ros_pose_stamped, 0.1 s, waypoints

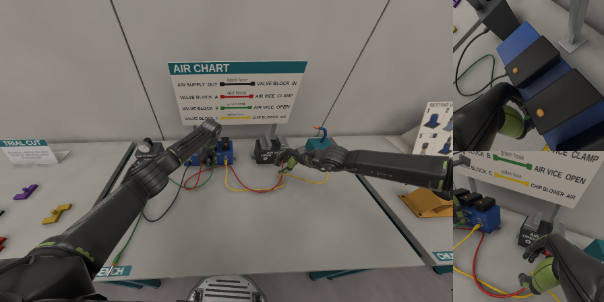R 530 -204 119, -3 42 -91, 100 8 1, 28, tips 15 25 124, 24 68 125, 7 68 125, -10 40 66, -22 39 59. L 601 98 51, 4 -43 -90, 8 -90 43, 8, tips 14 -35 124, 23 -58 126, 6 -58 126, -10 -43 56, -22 -42 51. Base. Camera 104 3 629, 71 4 -70, 5 -100 0
right_pose: {position: {x: 0.5297, y: -0.2045, z: 0.1191}, orientation: {x: -0.661, y: -0.720, z: -0.148, w: 0.154}}
right_gripper: {position: 0.0275}
right_thumb: {thumb_x: 0.0153, thumb_y: 0.0253, thumb_z: 0.1241}
right_index: {index_x: 0.0238, index_y: 0.0678, index_z: 0.1252}
right_middle: {middle_x: 0.0067, middle_y: 0.0679, middle_z: 0.1255}
right_ring: {ring_x: -0.0097, ring_y: 0.0399, ring_z: 0.0660}
right_little: {little_x: -0.0217, little_y: 0.0394, little_z: 0.0595}
left_pose: {position: {x: 0.6006, y: 0.0982, z: 0.0514}, orientation: {x: 0.974, y: 0.046, z: 0.011, w: 0.221}}
left_gripper: {position: 0.0081}
left_thumb: {thumb_x: 0.0135, thumb_y: -0.0348, thumb_z: 0.1238}
left_index: {index_x: 0.0231, index_y: -0.0578, index_z: 0.1256}
left_middle: {middle_x: 0.0064, middle_y: -0.0580, middle_z: 0.1255}
left_ring: {ring_x: -0.0104, ring_y: -0.0427, ring_z: 0.0561}
left_little: {little_x: -0.0219, little_y: -0.0417, little_z: 0.0510}
base: {forward: 0.0000, left: 0.0000, turn_left: 0.000}

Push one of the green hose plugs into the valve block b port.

right_pose: {position: {x: 0.5301, y: -0.2038, z: 0.1188}, orientation: {x: -0.662, y: -0.717, z: -0.149, w: 0.157}}
right_gripper: {position: 0.0274}
right_thumb: {thumb_x: 0.0152, thumb_y: 0.0249, thumb_z: 0.1242}
right_middle: {middle_x: 0.0065, middle_y: 0.0684, middle_z: 0.1255}
right_ring: {ring_x: -0.0097, ring_y: 0.0409, ring_z: 0.0651}
right_little: {little_x: -0.0215, little_y: 0.0395, little_z: 0.0595}
left_pose: {position: {x: 0.6010, y: 0.0972, z: 0.0522}, orientation: {x: 0.974, y: 0.046, z: 0.011, w: 0.220}}
left_gripper: {position: 0.0000}
left_thumb: {thumb_x: 0.0137, thumb_y: -0.0341, thumb_z: 0.1238}
left_index: {index_x: 0.0231, index_y: -0.0584, index_z: 0.1257}
left_middle: {middle_x: 0.0065, middle_y: -0.0585, middle_z: 0.1256}
left_ring: {ring_x: -0.0106, ring_y: -0.0430, ring_z: 0.0560}
left_little: {little_x: -0.0215, little_y: -0.0417, little_z: 0.0509}
base: {forward: 0.0005, left: 0.0009, turn_left: -0.001}
